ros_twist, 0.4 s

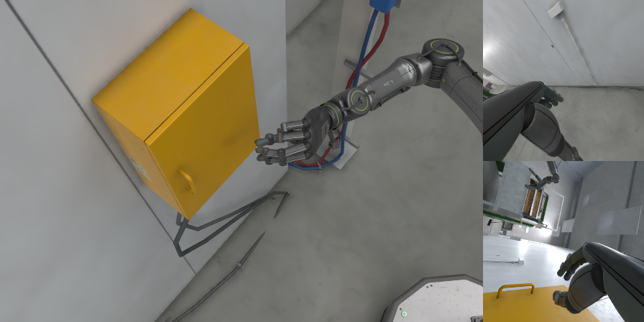R 633 -393 1256, 100 4 0, -3 84 54, 30, tips 18 32 148, 28 79 150, 8 80 149, -12 48 79, -26 46 71. L 688 495 1151, 0 0 -100, -100 0 0, 114, tips 18 13 147, 25 -124 148, 5 -124 149, -15 -125 145, -33 -123 122. Camera 631 138 2282, 5 -44 -90, -99 7 -9

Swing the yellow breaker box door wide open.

right_twist: {linear: {x: 0.075, y: 0.043, z: -0.058}, angular: {x: -0.41, y: -0.10, z: 0.03}}
right_gripper: {position: 0.030}
right_thumb: {thumb_x: 0.000, thumb_y: 0.000, thumb_z: 0.000}
right_index: {index_x: 0.000, index_y: 0.000, index_z: 0.000}
right_middle: {middle_x: 0.000, middle_y: 0.000, middle_z: 0.000}
right_ring: {ring_x: 0.000, ring_y: 0.000, ring_z: 0.000}
right_little: {little_x: 0.000, little_y: 0.000, little_z: 0.000}
left_twist: {linear: {x: 0.001, y: 0.000, z: 0.000}, angular: {x: 0.00, y: 0.00, z: 0.00}}
left_gripper: {position: 0.114}
left_thumb: {thumb_x: 0.000, thumb_y: 0.000, thumb_z: 0.000}
left_index: {index_x: 0.000, index_y: 0.000, index_z: 0.000}
left_middle: {middle_x: 0.000, middle_y: 0.000, middle_z: 0.000}
left_ring: {ring_x: 0.000, ring_y: 0.000, ring_z: 0.000}
left_little: {little_x: 0.000, little_y: 0.000, little_z: 0.000}
